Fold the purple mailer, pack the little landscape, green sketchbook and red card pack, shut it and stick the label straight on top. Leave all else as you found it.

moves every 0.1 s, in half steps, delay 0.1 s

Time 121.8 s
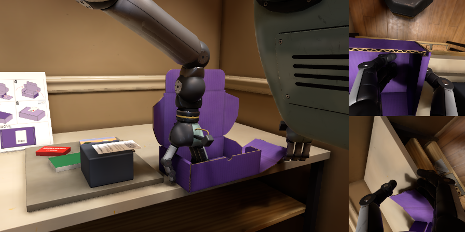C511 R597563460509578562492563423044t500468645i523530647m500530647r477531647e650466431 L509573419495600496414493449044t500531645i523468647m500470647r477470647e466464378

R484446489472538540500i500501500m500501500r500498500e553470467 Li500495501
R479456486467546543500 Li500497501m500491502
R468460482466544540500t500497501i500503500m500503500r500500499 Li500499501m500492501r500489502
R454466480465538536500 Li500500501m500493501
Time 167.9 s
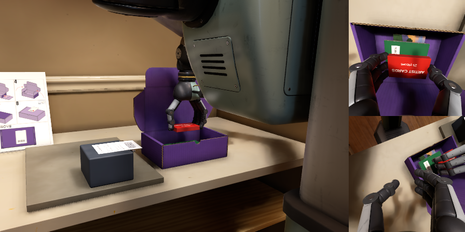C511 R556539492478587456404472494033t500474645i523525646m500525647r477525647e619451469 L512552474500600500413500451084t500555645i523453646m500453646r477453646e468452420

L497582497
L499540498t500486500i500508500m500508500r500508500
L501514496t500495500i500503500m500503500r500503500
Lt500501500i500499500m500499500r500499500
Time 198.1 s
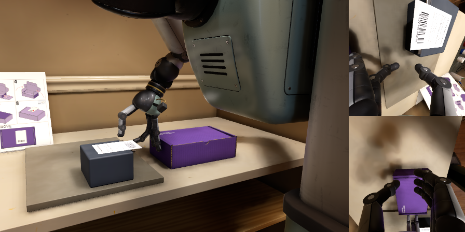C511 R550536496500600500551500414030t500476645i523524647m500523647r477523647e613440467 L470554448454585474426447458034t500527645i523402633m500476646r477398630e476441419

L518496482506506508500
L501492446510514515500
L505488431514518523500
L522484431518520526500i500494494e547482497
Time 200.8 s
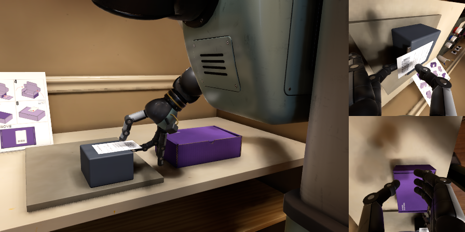C511 R550536496500600500551500414030t500476645i523524647m500523647r477523647e613440467 L474552426430571500434434463033t500527645i523401633m500476646r477397629e489439419

L502504501t500495500m500504500
L504504499t500495500i500496496m500504500
L504500499t500495500m500504500
L504496499t500495500m500504500
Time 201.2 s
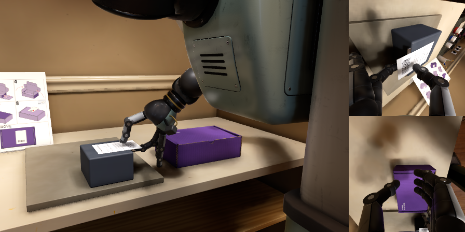C511 R550536496500600500551500414030t500476645i523524647m500523647r477523647e613440467 L474553426430571500434434463024t500521645i523402633m500480646r477397629e489439419

L502494501t500495500m500504500
L502494501t500495500m500504500
L504496501t500495500m500504500
L504496499t500495500m500504500
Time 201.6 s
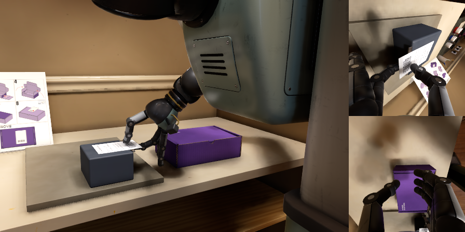C511 R550536496500600500551500414030t500476645i523524647m500523647r477523647e613440467 L475553427430571500434434463014t500516645i523402633m500485646r477397629e490439419

L504494499t500495500m500504500
L502494501t500495500m500504500
Lt500495500m500504500
Lt500495500m500505500
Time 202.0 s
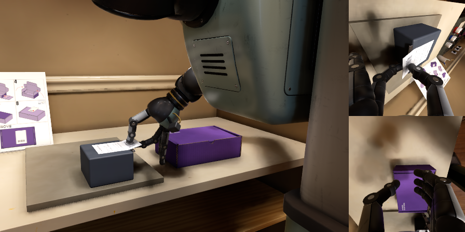C511 R550536496500600500551500414030t500476645i523524647m500523647r477523647e613440467 L476552427430571500434434463004t500511645i523402633m500489646r477397629e490438419

Lt500499500m500505500
Lt500497499i500496496m500504498r500501500
Lt500493496i500498498m500511494r500504503
Lt500488494i500502501m500517491r500506505
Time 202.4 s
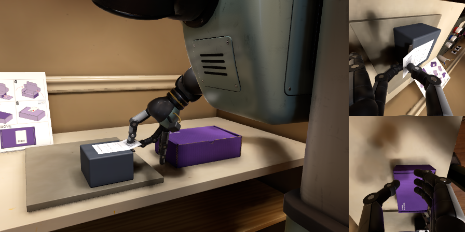C511 R550536496500600500551500414030t500476645i523524647m500523647r477523647e613440467 L476552428430571500434434463000t500509645i523402633m500491647r477398629e490438419

Lt500488494i500504503m500517491r500506505
Lt500487494i500505504r500506505
L499484496i500503502m500517492r500506505
L495456495i500502501r500507505
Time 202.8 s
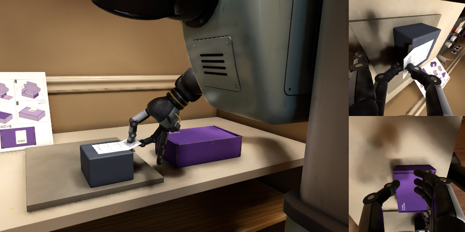C511 R549536496500600500551500414030t500476645i523524647m500523647r477523647e613440467 L476552427429571500434434463000t500507644i523409638m500493646r477404634e490438419

L486436490503498488500r500507504e461424462
L477430485509498469500i500503502r500507504e404398435
L470430481513496456500i500505503r500507504e352400408
L482442489510508451500r500507504
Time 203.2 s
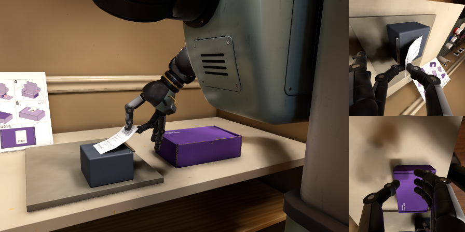C511 R550536496500600500551500414030t500476645i523524647m500523647r477523647e613440467 L473540426437578502428443461000t500506644i523411640m500494646r477412640e480424410

L509456507506532452500i500503501r500507504
L542468529502550457500i500502501
L575478551500558465500i500503501r500504502e445502461
L593484566498556470500i500504502e476512495
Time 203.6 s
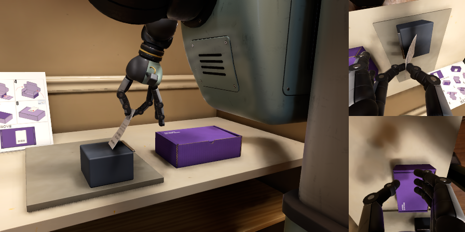C511 R549536496500600500551500414030t500476645i523524647m500523647r477523647e613440467 L476530428470594514406474477000t500506644i523416642m500494646r477420644e451413390

L600488572498556470500e488522513
L592494570502556478500i500504501e501522525
L581498565511558491500e522516533
L576502561521560506500e547508540
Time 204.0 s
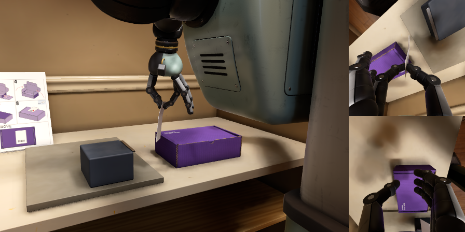C511 R550536496500600500551500414030t500476645i523524647m500523647r477523647e613440467 L496528443497598521402493519000t500506644i523420644m500494646r477422645e449416391

L568508559531558521500e573500544
L562516559539556530500e587500546
L559520563543556533500e589508546
L551524556543556533500e582516542
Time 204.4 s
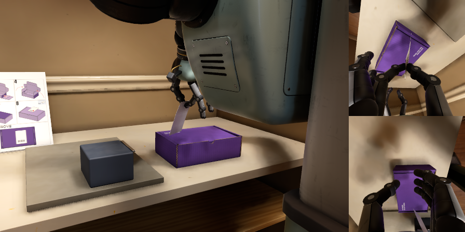C511 R550536496500600500551500414030t500476645i523524647m500523647r477523647e613440467 L512530458498591541421473555000t500506644i523422644m500494646r477422645e463416400

L543528546543558533500e568526538
R476506510504500501500 L539542524536548527500e534558547
R439518530509502505500 L543564496524532517500e510596561
R412530525512504508500 L535568481514518508500e494608557
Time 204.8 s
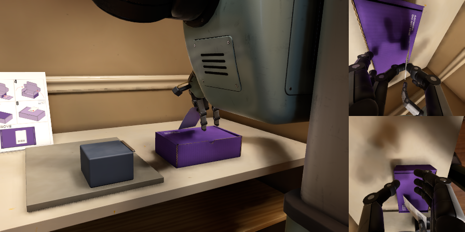C511 R548536497499600501551501414030t500476645i523524647m500523647r477523647e611440467 L523536469500575566457440568000t500506644i523422644m500494646r477422645e477423410

R403532491516506509500 L517556484e487588538
R405526454520506510500 L508546488e482574526
R415518426518504509500 L505540489e480568519
R440510433512502508500 L503532490e480556513
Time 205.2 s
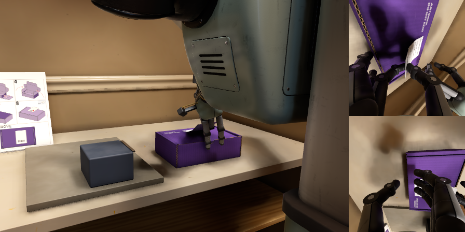C511 R528543497494599513547514413030t500476645i523524647m500523647r477523647e599444470 L528549467502571570465435567000t500506644i523422644m500494646r477422645e475442419

R473504465
R494500492501502502500 L499502498
hold
hold
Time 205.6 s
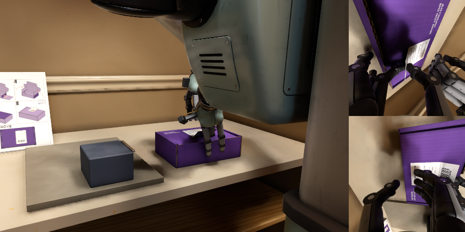C511 R520545489490598518545521413030t500476645i523524647m500523647r477523647e594444470 L528553466502571570465435567000t500506644i523422644m500494646r477422645e473449420

hold
hold
R497496497 L499498498
hold
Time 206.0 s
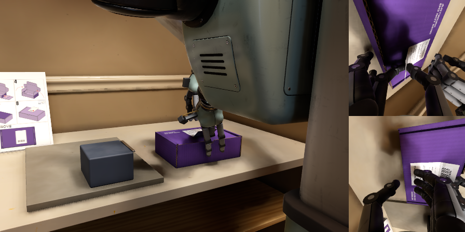C511 R520545489490598518545521413030t500476645i523524647m500523647r477523647e594444470 L528553466502571570465435567000t500506644i523422644m500494646r477422645e473449420

hold
R485514500
R476532505
R482542505
